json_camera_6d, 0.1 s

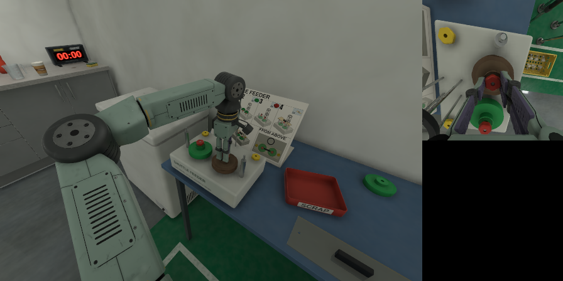R 51 46 621, 1 80 60, -51 52 -69, 29. Base. Camera 515, 0 -80 -59
{"arm": {"position": [0.051, 0.046, 0.621], "rotation": [0.861, 0.299, -0.411, -0.508, 0.516, -0.690], "gripper": 0.029}, "base": [0.000, 0.000, 0.000]}

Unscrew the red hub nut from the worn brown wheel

{"arm": {"position": [0.053, 0.045, 0.620], "rotation": [1.000, -0.012, 0.002, 0.009, 0.599, -0.801], "gripper": 0.020}, "base": [0.000, 0.000, 0.000]}
